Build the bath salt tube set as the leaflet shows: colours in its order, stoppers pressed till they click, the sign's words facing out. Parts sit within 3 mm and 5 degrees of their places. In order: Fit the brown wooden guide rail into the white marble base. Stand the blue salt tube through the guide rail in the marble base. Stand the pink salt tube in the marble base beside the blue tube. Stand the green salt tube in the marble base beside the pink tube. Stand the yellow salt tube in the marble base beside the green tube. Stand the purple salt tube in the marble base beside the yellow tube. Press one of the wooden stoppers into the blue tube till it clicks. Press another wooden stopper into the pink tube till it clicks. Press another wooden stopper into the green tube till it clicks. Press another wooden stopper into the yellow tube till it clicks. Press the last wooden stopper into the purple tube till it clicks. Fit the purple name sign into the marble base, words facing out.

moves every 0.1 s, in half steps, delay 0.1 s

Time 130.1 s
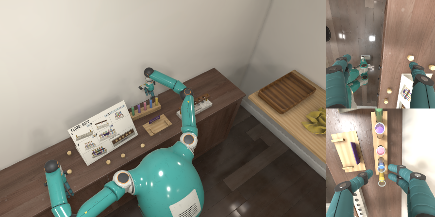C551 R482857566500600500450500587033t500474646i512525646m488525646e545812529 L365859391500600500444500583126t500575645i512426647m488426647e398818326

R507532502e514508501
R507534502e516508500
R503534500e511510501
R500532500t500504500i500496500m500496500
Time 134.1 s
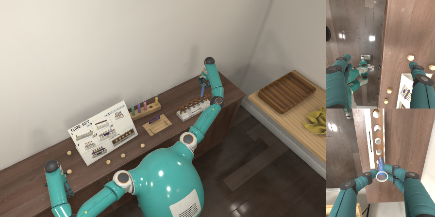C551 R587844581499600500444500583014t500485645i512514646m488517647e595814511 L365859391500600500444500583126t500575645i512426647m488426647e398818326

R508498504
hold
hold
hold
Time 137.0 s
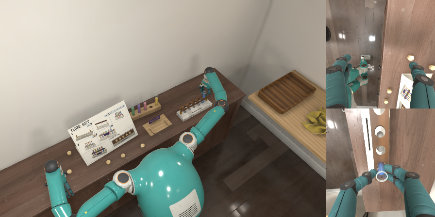C551 R590866580501600502444499583017t500483646i512515647m488518647e602817506 L365859391500600500444500583126t500575645i512426647m488426647e398818326

Rt500493500i500508500m500507500
Rm500505500
Rm500502500
R500496500t500497500i500503500m500501499
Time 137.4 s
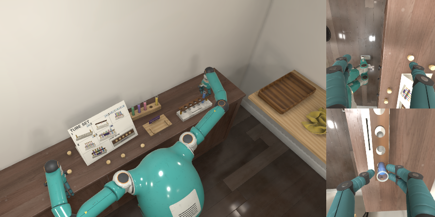C551 R590866580501600502444499583029t500477646i512522647m488524647e602817506 L365859391500600500444500583126t500575645i512426647m488426647e398818326

R497480500i500502500
R490462498
R469450494
R444450489
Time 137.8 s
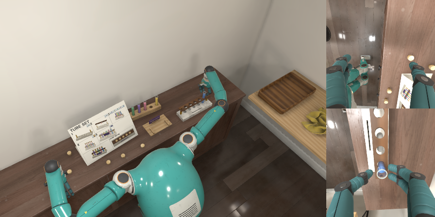C551 R589862580501600502444499583034t500474646i512525647m488525646e601816507 L365859391500600500444500583126t500575645i512426647m488426647e398818326

R412468485500502500500
R390490480
R379500476498502501500
R376502476
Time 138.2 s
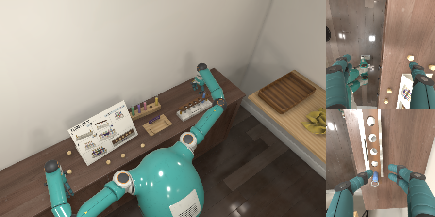C551 R572855577501600503445499583034t500474646i512525647m488525646e598815509 L365859391500600500444500583126t500575645i512426647m488426647e398818326

R377502477498502501500e462488526
R377504477498502501500
R377502477498502501500
R379504476498502501500
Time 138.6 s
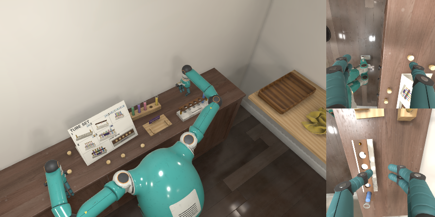C551 R545855572501600502446499584034t500474646i512525647m488525646e590813515 L365859391500600500444500583126t500575645i512426647m488426647e398818326

R376502476498502501500
R377502477498504501500
R377504477e422490528
R377502477498502501500e418490524
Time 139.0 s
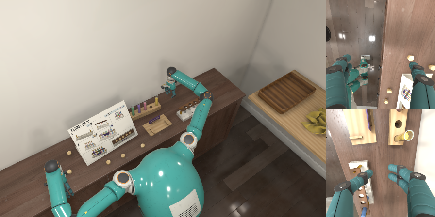C551 R518856567501600501448500585034t500474646i512525647m488525646e576812522 L365859391500600500444500583126t500575645i512426647m488426647e398818326

R377500477e411494522
R380502478498502501500e408496517
R384504479e405496511
R395502480500502503500
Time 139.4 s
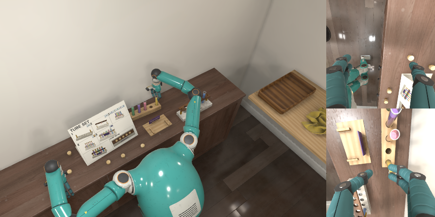C551 R492856562501600500449500586034t500474646i512525647m488525646e556810527 L365859391500600500444500583126t500575645i512426647m488426647e398818326

R419502484
R444502489
R473500496
R492500499
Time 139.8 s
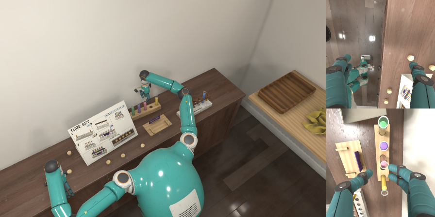C551 R474857559500600500450500586034t500474646i512525647m488525646e540811528 L365859391500600500444500583126t500575645i512426647m488426647e398817326

hold
hold
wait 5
R501500502
hold
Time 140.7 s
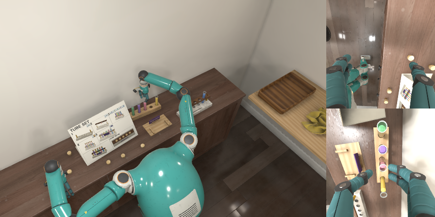C551 R473857559500600500450500586034t500474646i512525647m488525646e540811528 L365859391500600500444500583126t500575645i512426647m488426647e398817326

hold
hold
R501510502
R501522504
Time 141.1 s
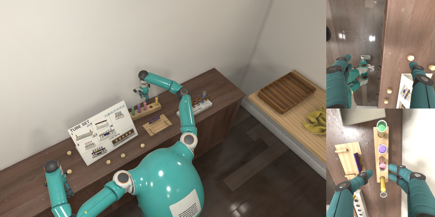C551 R473857559500600500450500586034t500474646i512525647m488525646e540811528 L365859391500600500444500583126t500575645i512426647m488426647e398818326

R501530504
R501534504
R500534503500502500500
R501532502t500505500i500496500m500496500
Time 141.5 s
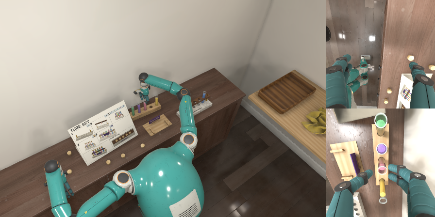C551 R473864560500600500450500586034t500474646i512525647m488525646e540813529 L365859391500600500444500583126t500575645i512426647m488426647e398818326

R500528500t500506500i500495500
R500522500t500506500i500495500m500496500
R500512500t500506500i500495500m500496500e500498500
Rt500506500i500495500m500496500
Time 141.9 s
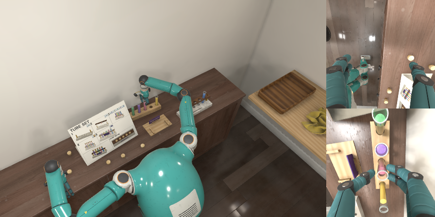C551 R473869560500600500450500587023t500480646i512520647m488521646e541816529 L365859391500600500444500583126t500575645i512426647m488426647e398817326

Rt500506500i500495500m500496500
Rt500503500i500495500m500496500
Rt500503498i500498499m500498499
Rt500508496i500494497m500495498
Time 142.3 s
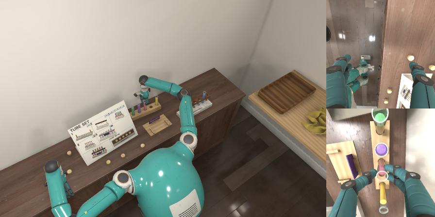C551 R473869560500600500450500587017t500484646i512517647m488518647e541815529 L365859391500600500444500583126t500575645i512426647m488426647e398817326

Rt500513494i500491496m500492497
Rt500513495m500491497
Ri500491497
hold
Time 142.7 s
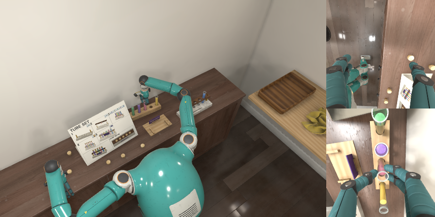C551 R473869560500600500450500587014t500486645i512516646m488518646e541815529 L365859391500600500444500583126t500575645i512426647m488426647e398817326

R500496500m500490497
R503476500
R506454501
R524432504
R550426508500498500500
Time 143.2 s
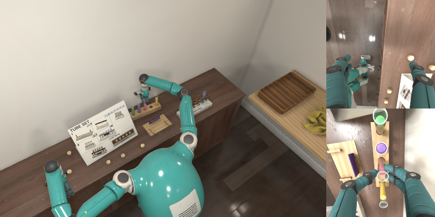C551 R474864560500600500450500587014t500486645i512516646m488518646e541814529 L365859391500600500444500583126t500575645i512426647m488426647e398817326

R587440511
R618462514499498498500e592484489
R632474518499498498500e604490481
R632478518500496500500
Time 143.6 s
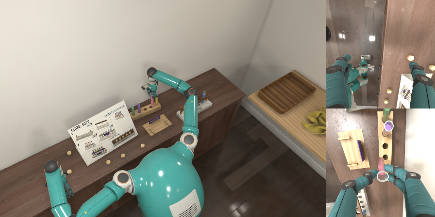C551 R491852562500600500449500586014t500486645i512516646m488518646e555809527 L365859391500600500444500583126t500575645i512426647m488426647e398818326

R633480517
R633480517500498497500
R632480518500498497500
R632480518
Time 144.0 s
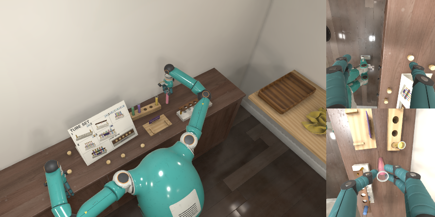C551 R520847566500600500448500585014t500486645i512516646m488518646e576810521 L365859391500600500444500583126t500575645i512426647m488426647e398818326

R632480518500498500500
R632478518500496500500
R632478518
R631480516500498497500
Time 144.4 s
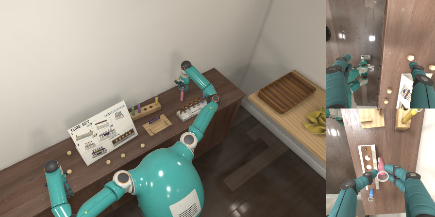C551 R548843570499600500446500584014t500486645i512516646m488518646e590812514 L365859391500600500444500583126t500575645i512426647m488426647e398818326

R625488516500498497500
R612498516
R577514511502498499500
R542526507
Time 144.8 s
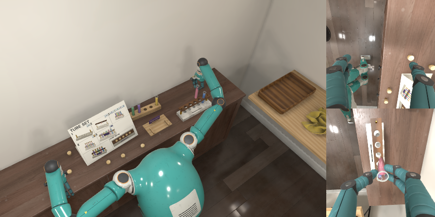C551 R575840573500600500445500583014t500486645i512516646m488518646e597813509 L365859391500600500444500583126t500575645i512426647m488426647e398818326

R515520503
hold
hold
hold
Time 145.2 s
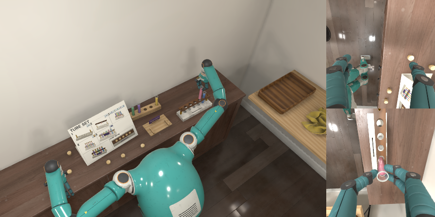C551 R581844574500600500444500583014t500486645i512516646m488518646e599814507 L365859391500600500444500583126t500575645i512426647m488426647e398818326

hold
R500500500
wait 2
R500510500501500502500
R502520499504500502500
